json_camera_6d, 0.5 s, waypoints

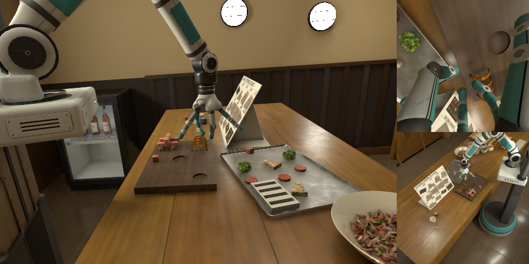R 38 4 928, 6 95 30, -26 -28 92, 38, tips 0 -27 147, 113 -36 129, 16 22 147, -16 21 146, -112 -36 130. Base. Camera 402, -7 -95 -30
{"arm": {"position": [0.038, 0.004, 0.928], "rotation": [-0.964, 0.136, -0.230, -0.260, -0.279, 0.924], "gripper": 0.038, "thumb": [0.000, -0.027, 0.147], "index": [0.113, -0.036, 0.129], "middle": [0.016, 0.022, 0.147], "ring": [-0.016, 0.021, 0.146], "little": [-0.112, -0.036, 0.130]}, "base": [0.000, 0.000, 0.000]}

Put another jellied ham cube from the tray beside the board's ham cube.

{"arm": {"position": [0.198, 0.005, 0.957], "rotation": [-0.686, 0.266, -0.678, -0.725, -0.163, 0.669], "gripper": 0.040, "thumb": [0.000, -0.028, 0.147], "index": [0.112, -0.036, 0.130], "middle": [0.017, 0.023, 0.147], "ring": [-0.016, 0.023, 0.146], "little": [-0.113, -0.036, 0.129]}, "base": [0.000, 0.000, 0.000]}
